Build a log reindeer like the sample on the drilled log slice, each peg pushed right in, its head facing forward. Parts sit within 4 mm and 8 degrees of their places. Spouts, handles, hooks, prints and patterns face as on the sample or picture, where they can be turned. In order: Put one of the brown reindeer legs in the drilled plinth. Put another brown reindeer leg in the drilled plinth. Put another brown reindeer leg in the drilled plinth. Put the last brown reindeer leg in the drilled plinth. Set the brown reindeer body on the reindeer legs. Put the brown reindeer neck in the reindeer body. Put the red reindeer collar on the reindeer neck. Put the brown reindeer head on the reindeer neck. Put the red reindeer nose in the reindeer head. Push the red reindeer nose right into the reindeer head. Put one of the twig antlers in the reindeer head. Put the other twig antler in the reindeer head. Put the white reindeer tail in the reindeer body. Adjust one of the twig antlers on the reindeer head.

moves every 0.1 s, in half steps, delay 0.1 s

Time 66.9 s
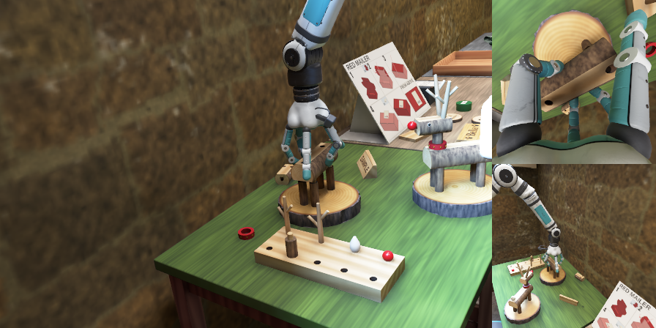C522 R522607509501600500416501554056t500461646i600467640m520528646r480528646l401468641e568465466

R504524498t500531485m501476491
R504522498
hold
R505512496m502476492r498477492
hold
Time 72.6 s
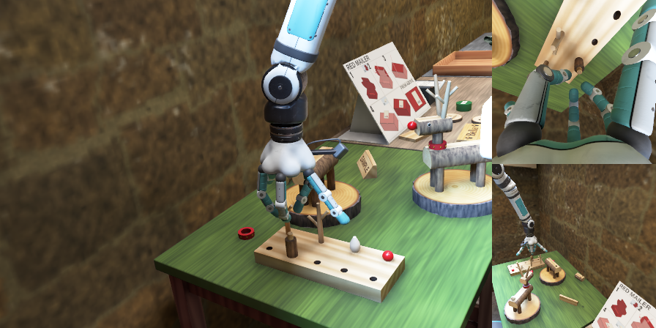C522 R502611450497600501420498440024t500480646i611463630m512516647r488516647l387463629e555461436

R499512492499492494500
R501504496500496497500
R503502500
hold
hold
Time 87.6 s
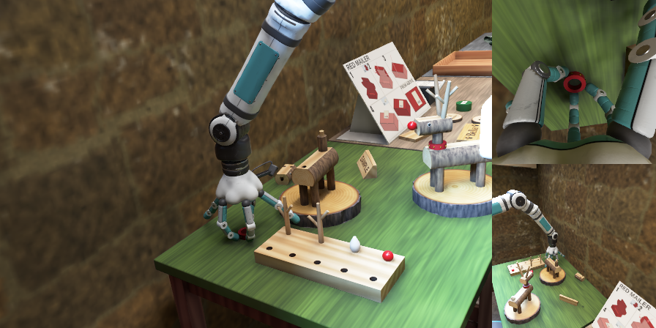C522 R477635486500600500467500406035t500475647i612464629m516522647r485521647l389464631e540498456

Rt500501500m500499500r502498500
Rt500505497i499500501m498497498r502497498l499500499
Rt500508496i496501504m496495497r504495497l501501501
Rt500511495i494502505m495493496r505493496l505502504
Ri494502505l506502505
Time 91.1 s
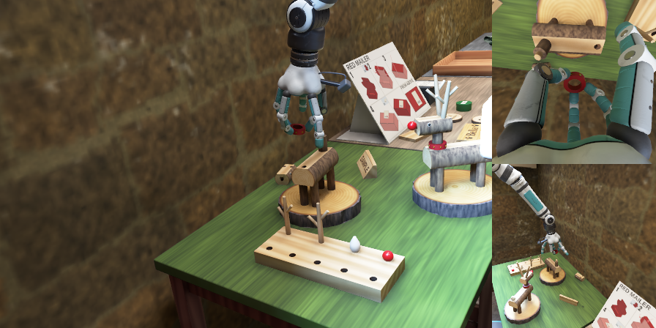C522 R518584511487598512401487496032t500477647i589471644m515521646r486520647l402468641e579450454

R554498534484530485500
R547506531485528486500
R537514524489522489500
R526524515492514491500
R514528508495508496500
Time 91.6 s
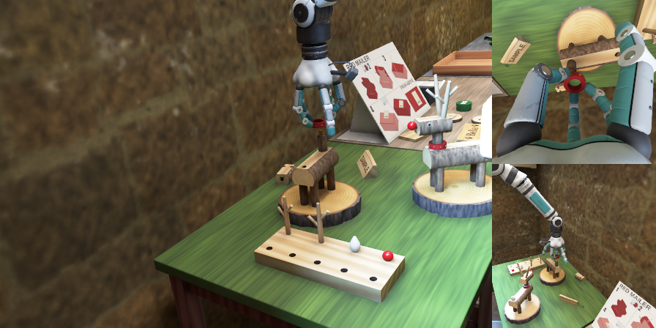C522 R530587518500600501402500519032t500477647i589471644m515521646r486520647l402468641e579454462

R508526503498504499500
R503518500
R501508498
R501502498
hold
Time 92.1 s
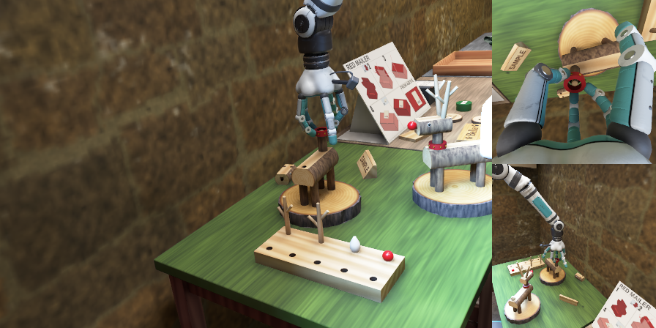C522 R530591518500600500402500520032t500477647i589471644m515521646r486520647l402468641e578456464

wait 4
R503502500
R503504500502500501500
R503506500
R501508498
hold
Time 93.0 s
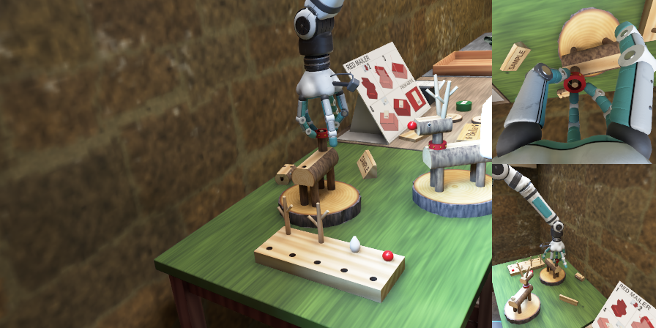C522 R530592518500600501402500520032t500477647i589471644m515521646r486520647l402468641e577457464

hold
hold
R503498500
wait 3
R503506500
R503516500
R503526500
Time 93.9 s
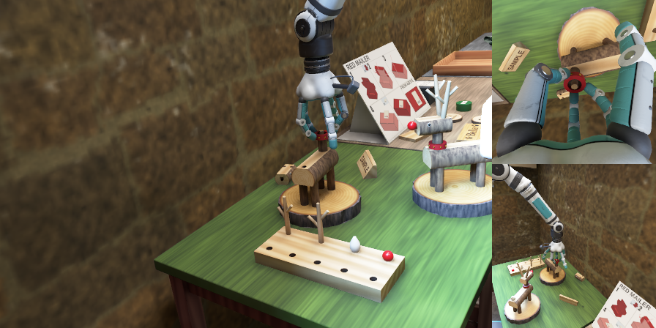C522 R530594518500600501402500520032t500477647i589471644m515521646r486520647l402468641e577458465

R500532500
R500530500
R503520500
R503508500i500500501m496493497r505493496
R503502500
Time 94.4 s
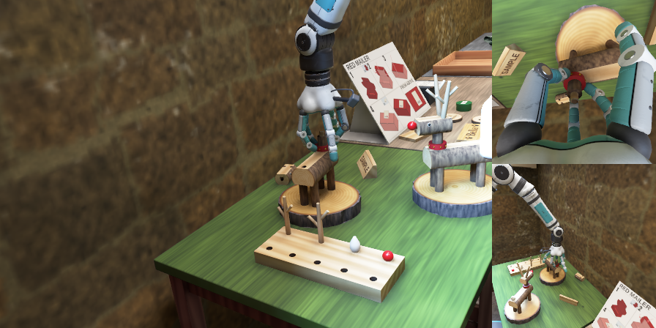C522 R530601518500600501402500520032t500477647i589471644m515521646r486520647l402468641e574461468

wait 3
Rt500507497m497495498r503495497
Rt500502499m499498499r501498499l499500500
Rt500499500m500501500r500501500
hold
Rt500499500m501501500r500501500
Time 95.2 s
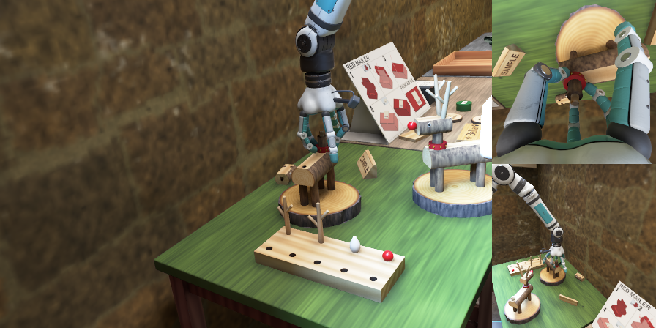C522 R530601518500600501402500520035t500475647i589471645m516521646r485521647l401468641e574461468

Rm501501500r499501500l501500501
Rt500497500m502503500r498502500l500500501
Rt500494500i508497496m504506500r497504500l496499497
Ri513496492m504506500l493498495
Ri513496492m504506500l494498496
Rt500499499i512496492r499501500l490497492
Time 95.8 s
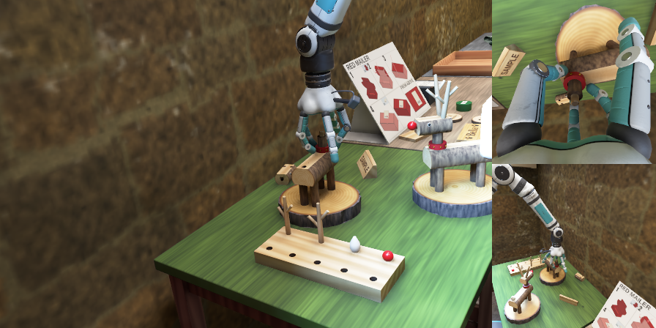C522 R530602518500600501402500520046t500469647i598468640m519526646r483524647l398467639e574462468

Ri511496491
Ri508497493m500500501
Ri505498495l496498496
Ri503499497m499499501l497499497
R503496500
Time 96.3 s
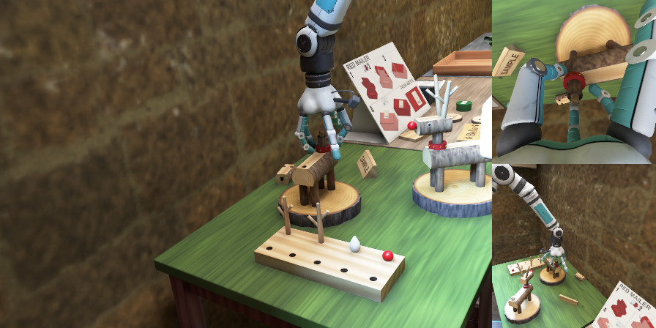C522 R530601518500600501402500520049t500469646i612464630m521528647r482525647l390464631e574461468

R503488500m499499500l497499497
R501472498m499498500
R501448498m498498500
R503430500m498498500
R500428507
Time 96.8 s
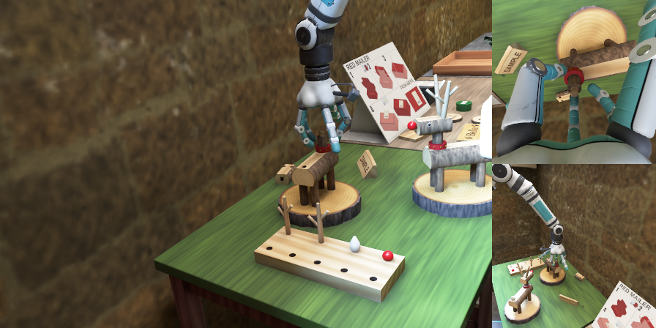C522 R530594518500600501402499520047t500469646i612463629m519527647r482525647l389464631e578456464

R492438517
R480454535
R472466549
R477478543
R486486527
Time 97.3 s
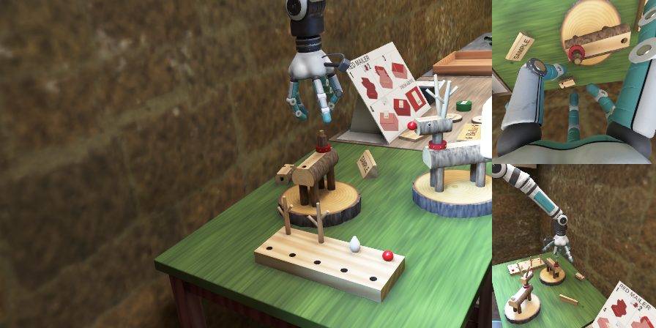C522 R525580527500600501402500520046t500469646i612463629m518526647r482525647l389464630e578456465

R496492512
hold
hold
hold
Rt500492503i497501503m505507502r495507502l502501501
Rt500474506i488504510m516522505r484522505l510503508
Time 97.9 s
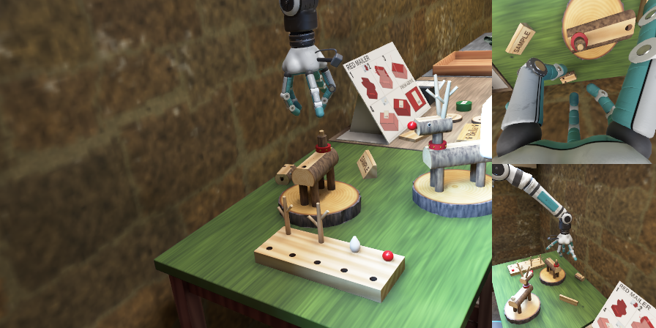C522 R524579529500600501402500520050t500467647i612464630m519527647r481526647l390464631e578457465

Rt500455503i479507515m527537503r473537503l519506513
Rt500455498i477507514m528539497r471539498l520507511
Rt500471495i484505509m520527494r480527495
Rt500483495m510513495
Rl501500500
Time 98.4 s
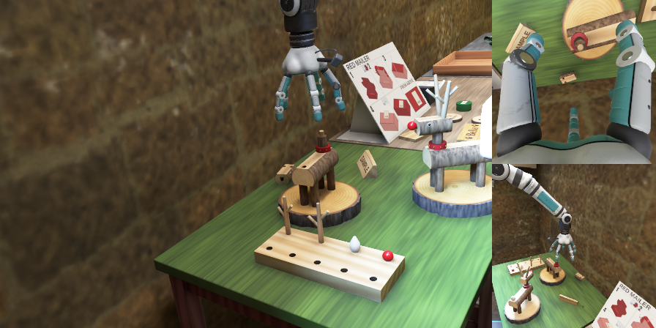C522 R524579529500600501402500520156t500415648i588471646m551570648r449570648l414472647e578457465

Rt500496499
Rt500501500
R500500503500500503500t500507500i497501500m498498500r501498499l503501500
R496504512504502505500t500510500i494502500m496495500r503495499l506502500
R488516526508504506500t500511500i491503500m495493500r505493500l509503500
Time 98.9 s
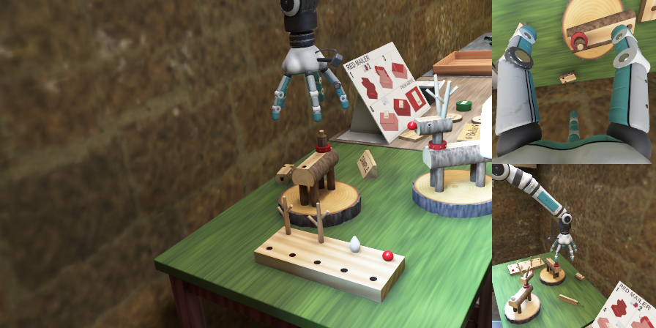C522 R524580530499600501402498520158t500414647i584473647m551571647r448571647l416473647e578457466

R478532541513508510500t500510500i490503500m494492500r506493500l509503500
R471548551515510514500t500507500i490503500m494492500r506492500l510503500
R470558555515512514500t500505500i491503500m494492500r506492500l510503500
R474558550511510511500t500504500i491503500m494491500r506491500l510503500
R480546535507508508500t500505500i491503500m494491500r506491500l510503500
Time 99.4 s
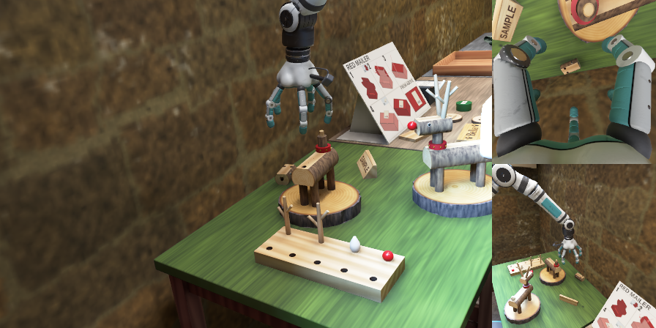C522 R516591542490599513405487528128t500427647i569477647m542558647r458558647l432478647e573467473

R486534525504506505500t500506500i491503500m494491500r507491500l510503500
R489530521500506503500t500507500i491503500m493491500r507491500l510503500
R486538527498506499500t500508500i490503500m493491500r507491500l510503500
R478556539492508494500t500508500i491503500m497496500r503496500l504501500
R473568545486510492500t500508500i496502500m497496500r503496500l504502500
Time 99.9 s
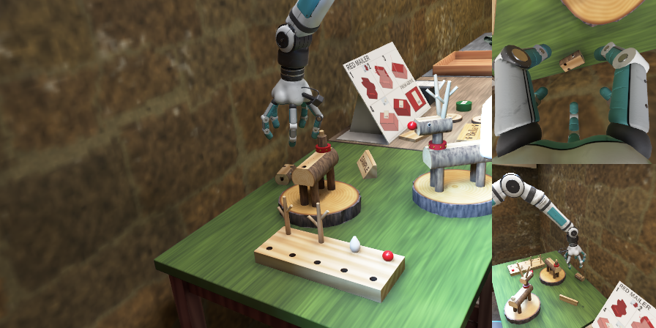C522 R511604551490599512407487534098t500439647i553482647m532544647r468544647l447482647e568481480

R477568540485510491500t500508500i496501500l503501500
R483558532486510489500t500500499i496502499m497496499r503496499l504502499
R490540520489506491500t500503499i490503498m495492498r505492498l510503498
R496524512494504495500t500503500i500500499m501500500r500501500l501500500
R499508504497502498500t500504500i498501500m499499500r501499500l503501500
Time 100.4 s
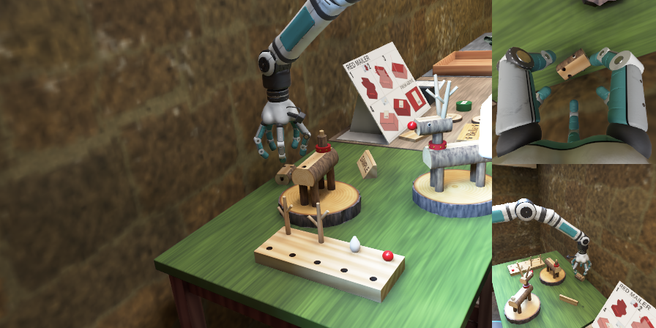C522 R507618558499600501409499541084t500445646i546485646m528538646r472539646l454485646e563507488

R502502501i504499501m502504501r497504501l496499501
hold
hold
R501498498m501501500
hold
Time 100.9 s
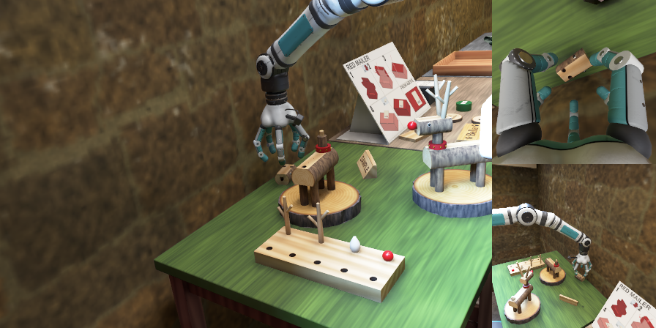C522 R506619559500600500409500542088t500448646i549484647m530542647r469542647l450484647e563509488

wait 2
R501506498
R501516498
R502530497
R502538497
R501542498
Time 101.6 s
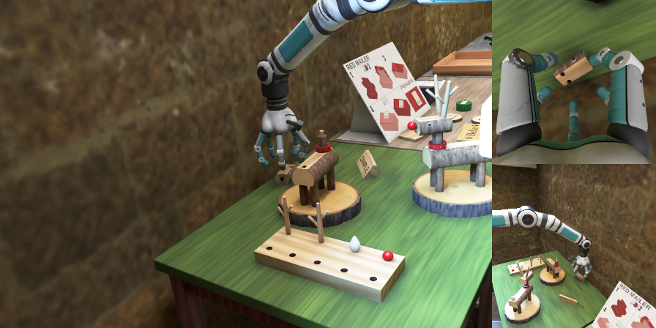C522 R506626559500600500409500542088t500448646i549484647m531542647r469542647l450484647e563514488

R501538498
R501530498
R501520498
R502510497
hold
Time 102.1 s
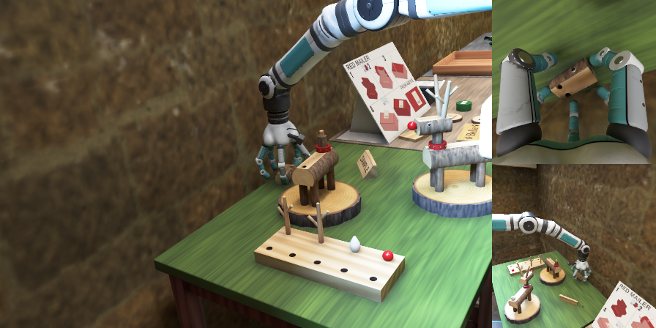C522 R506633559500600500409500542088t500448646i549484647m531542647r469542647l450484647e562521488

R503498500
Rt500501501i498501500m499498500r501499500l502501500
Rt500505501i495502500m497496500r503496500l505502500
Rt500505500m497496500
Rt500505500i495501500m497496500r503496500l505501500
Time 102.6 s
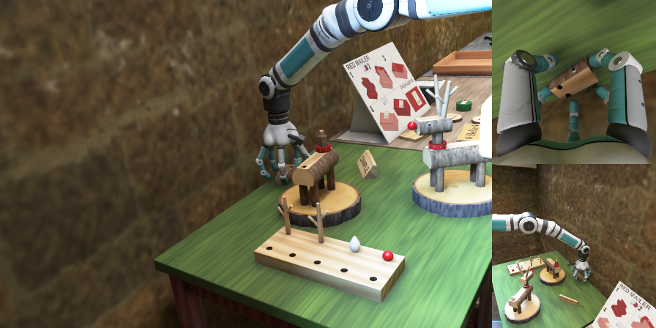C522 R506633559500600500409500542081t500452647i546485647m529539647r471540647l454485647e562521488

Rt500506500i495501500m497496500r503496500l506501500
Rt500505500i495501500m497496500r503496500l506501500
Rt500505500i495502500m497496500r503496500l506502500
Rt500505500i499500500m497496500r503496500l500500499
Rt500505500m497496500r503496500l500500499
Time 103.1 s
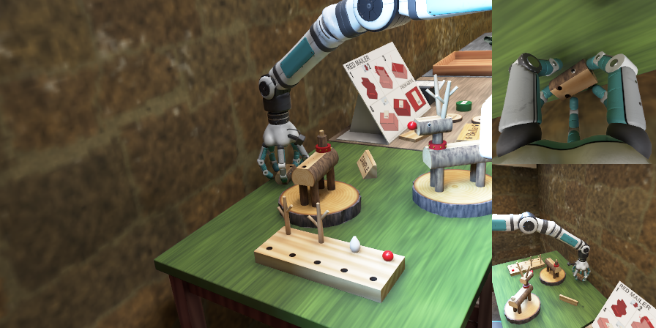C522 R506633559500600500409500542066t500460647i542487647m524534647r475534647l458487647e562521488

Rt500505500m497496500r503496500
Rt500505500i499500499m497496500r503496500
Rt500505500m497496500r503496500
Rt500505500m497496500r503496500
Rt500505500m497496500r503496500
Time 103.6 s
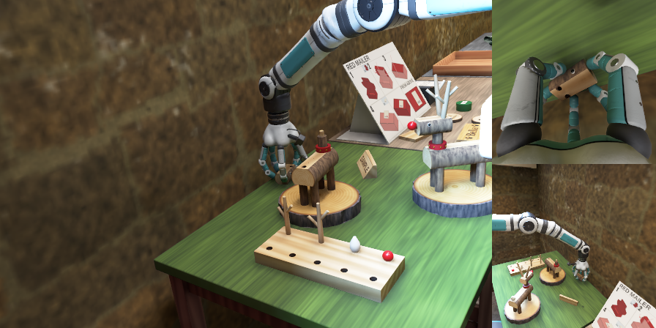C522 R506633559500600500409500542050t500468647i542487647m520527647r480528647l457486647e562521488

Rt500505500m497496500r503496500
Rt500500499m497496500r503496500
Rt500502499m499499499r501499499
Rt500512495i486504496m492488494r508489494l514504496
Rt500522491i473509490m485478487r515479487l527509490
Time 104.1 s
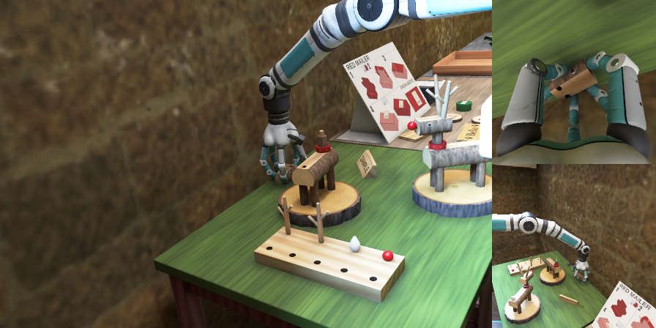C522 R506633559500600500409500542044t500470647i541487646m517525646r483525646l458487646e562521488

Rt500527485i464511483m480471479r520472479l536511483
Rt500526486r518473481l535510484
Rm484472481r515473482l535509484
Ri466509484r513473483
Rm485472481r512473483
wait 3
Rm486471482r511473484l535509484
R501496498
hold
Ri465508484m487471482r510472484
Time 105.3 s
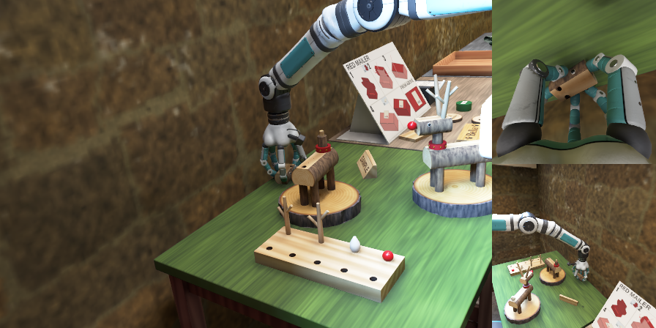C522 R506633559500600500409500542039t500471646i540488646m514523645r486523645l459487646e562521488

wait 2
R502486497500502500500i465509483m488471482r509473484l536509483
R502476497502504501500
R502472497505512504500
R504476495505522506500m489471482r508473485l536510483
R502472497507530508500
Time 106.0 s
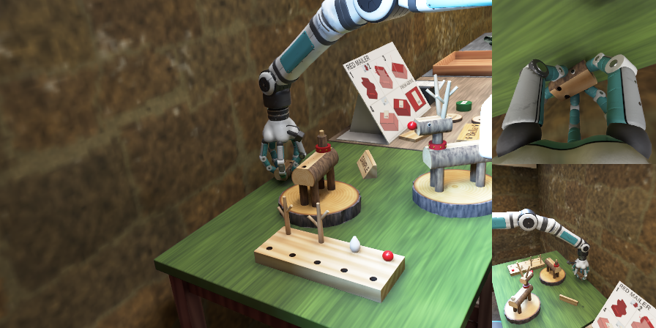C522 R506629558498600502412498548039t500471646i540488646m515523645r486523645l459487646e563513488

R504470498508534509500
R505468496509534512500m490471483
R505468494509536512500
R505468494506536512500m491471483r507472486
R506468492506536512500
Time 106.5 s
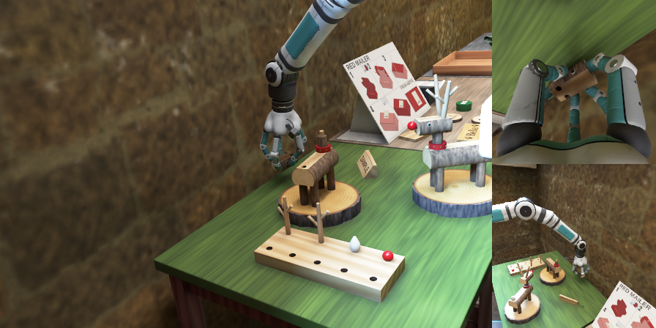C522 R507621558491599511432486572039t500471646i540488646m515523645r486523645l459487646e564498486

R508468493506536512500
R506468492505536514500
R507470490503536515500m492471484r506472486
R509470489502534514500
R509470489502534514500
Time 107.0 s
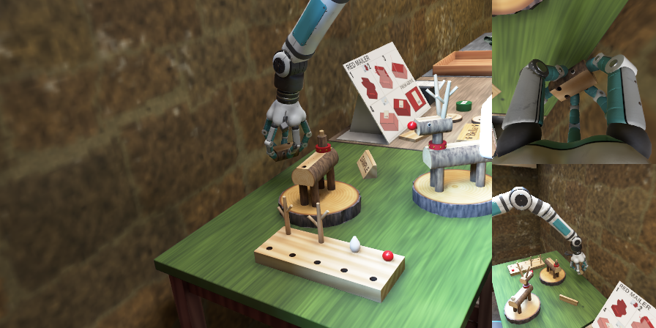C522 R508613556484597520463475589039t500471646i540488646m515523645r485523645l459487646e567485482

R509470489500536513500t500527485i464509482r505472486l536510482
R510470487500536513500
R510470487499536514500
R510472487496536515500
R511472486496534515500m493471484r504472486l537510482
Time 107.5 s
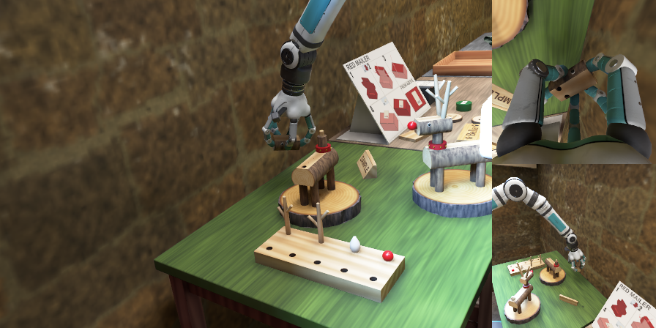C522 R510606553479594526497473596039t500471646i540488646m515523645r485523645l459487646e570476478

R511472486496534512500
R512472484496536512500
R512474484493536512500m494471485r503472487
R512474484493534512500
R512474484493532512500
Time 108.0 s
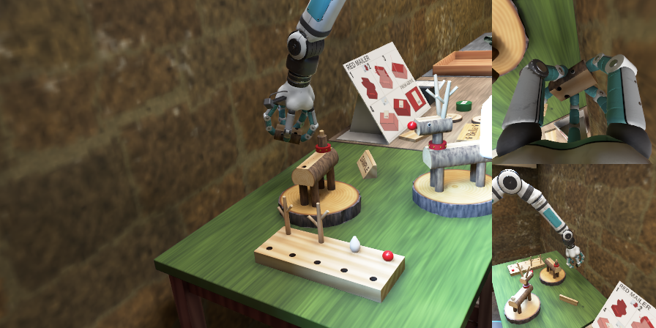C522 R512599550477593529532479592040t500471646i540488646m515523646r485522645l459487646e573468474

R512478484493530510500
R510482487494526508500
R509484489494522508500i464508482m495471485r502472487
R511482486491526508500
R513478483490532507500
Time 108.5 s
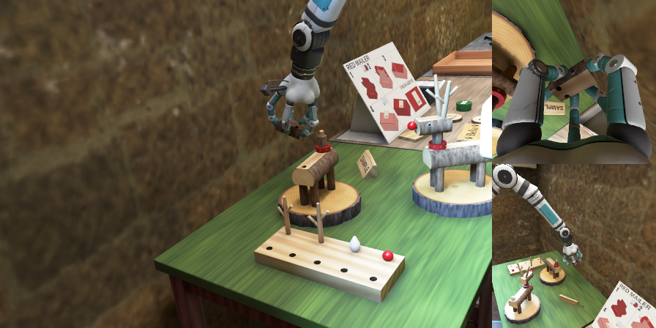C522 R515594546476593529558490581040t500471646i540488646m515523646r485522645l459487646e576463471

R513476480490534507500
R513478480488536509500
R515478481488536509500i463508482m496471485r501472487
R516478479488536506500
R516478479486534505500
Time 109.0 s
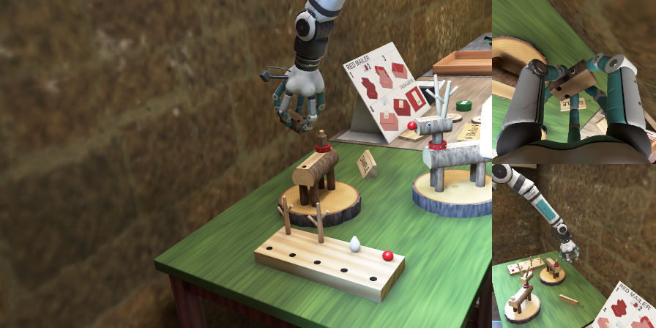C522 R518588540479594526582502557040t500471646i540487646m516523646r485522645l459487646e578458467

R516480479486534505500
R516480479486536505500
R515482477488536503500
R517484478486536502500i463509481m497471486r500473488l537509482
R517484478486536502500
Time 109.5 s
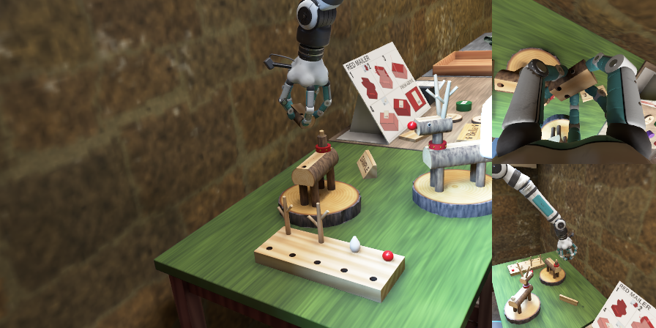C522 R522584535483596522595510530040t500471646i540487646m516523646r485522645l459487646e581454464

R516484479487536500500
R514484478487536500500
R517486478486536499500
R517486478487536497500
R517488478488536496500
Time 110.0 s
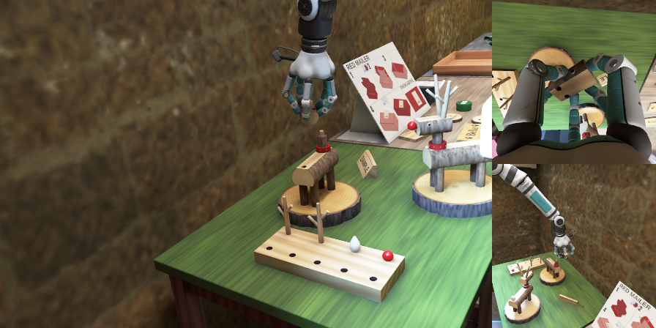C522 R526580528490599513599511492040t500471646i540487646m516523646r485522645l459487646e583452461

R518492476490536497500
R516494479490532497500
R513496483492528497500
R511498486492524497500
R511500486492522497500
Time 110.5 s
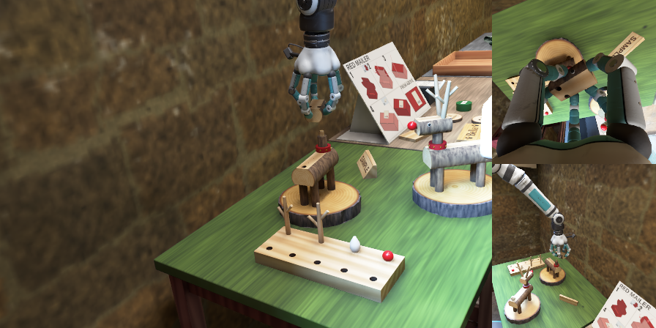C522 R530579524495600508593507465040t500471646i540487646m516523646r485522645l459487646e583451460

R511500486492522497500i463508481m498471486r500474489
R510502487495522496500
R509502489497516498500
R506500492497510498500
R504498498498506499500
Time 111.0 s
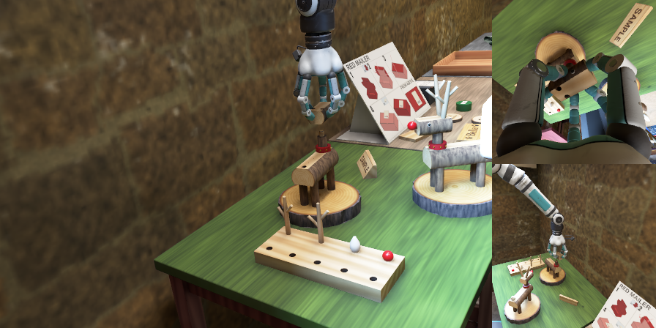C522 R532580520499600503586502449040t500470646i540487646m516522646r485522645l459487646e583451460

R503498500
hold
hold
Ri463507482m498472487l538508482
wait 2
R503508500499502502500
R503518500
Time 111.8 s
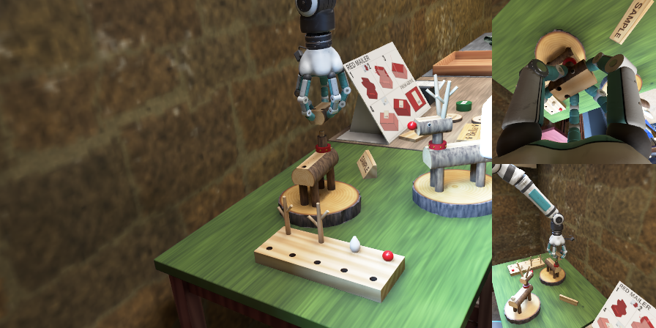C522 R532581520499600502584502447040t500470646i540487646m516522646r485522645l459487646e583451460

R503526500498502499500
R503528500
R501528498
R504524498r500475489l537507482
R504520498
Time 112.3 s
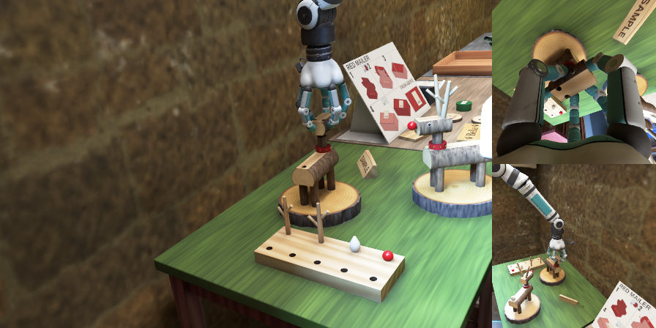C522 R532587520500600502584501446040t500470646i540487646m516522646r485522645l460487646e580454463

R504526498
R504522498
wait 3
Ri464506482m498473487r499476490
hold
hold
R502504497
R502498497t500521489i472506488m495480491r503482493l528506488
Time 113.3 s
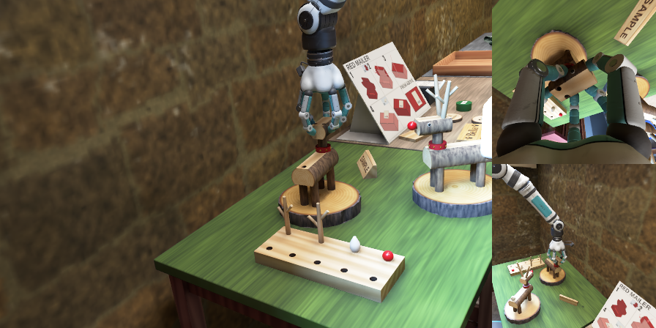C522 R532589520499600502584501446040t500470646i540487646m516522646r485522645l460487646e579455464

Rt500508497i490502497m499493498r500494498l510502497
R504498498t500499500i500500501m501500500r499500500l500500501
Ri501500500m501500500r499500500l499500500
Rm501500500r499500500
Rt500500499m501500500r499500500
Rt500498500i501499500m502502500r497502500l498499500
Rt500492500i506498500m507508500r493508500l494498500
Rt500486500i511496500m510513500r489513501l490497500
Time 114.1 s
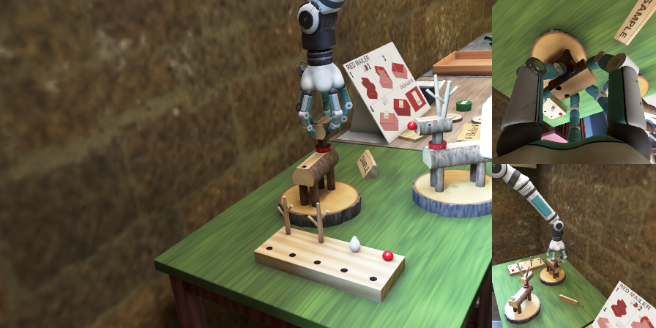C522 R532589520500600502584501446050t500464647i544485646m519526646r482526646l455485646e580455464

Rt500486500i512496500m510513500r490513501l489496500
Rt500490500i509497500m507510500r492510501l491497500
Ri504499500
Ri501500500l499500500
Ri499501500m501501500
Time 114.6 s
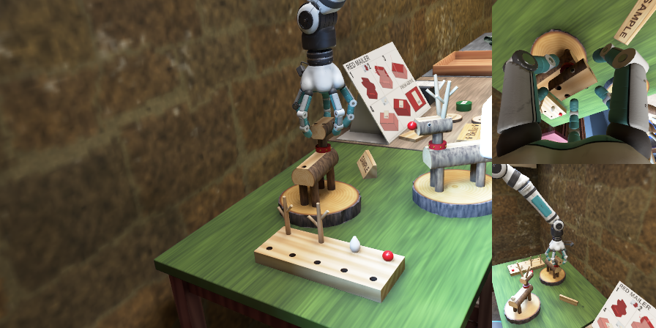C522 R532589520500600502584501446084t500450647i554483647m529540646r471541647l445482646e580455464

Ri498501500l502501500
Ri497501500l503501500
Ri497501500l503501500
Ri497501500l503501500
R503488500i497501500l503501500e499492502
R503472500i497501500l503501500e499474502
R503456500i497501500l503501500e499460502
R501450498i497501500l503501500e500456500
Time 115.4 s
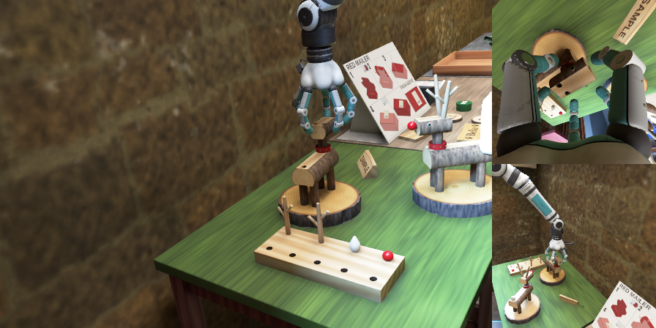C522 R532585520500600502584501446084t500450647i550484647m529540646r471541647l449484646e580450463

R501450498e500458500
R501458498e499462502
R502474501e496472505
hold
hold
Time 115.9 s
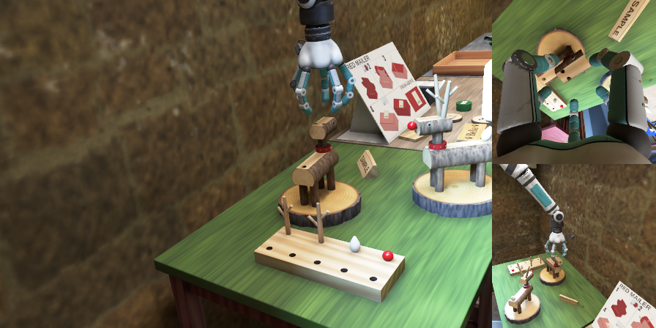C522 R532575520500600502584501446084t500450647i548485647m529540646r471541647l451484646e579441464

hold
hold
hold
R502498494502496501500t500503500i497501500m498498500r502497500l503501500
R503500487503490502500t500507500i494502500m496495500r504494500l506502500
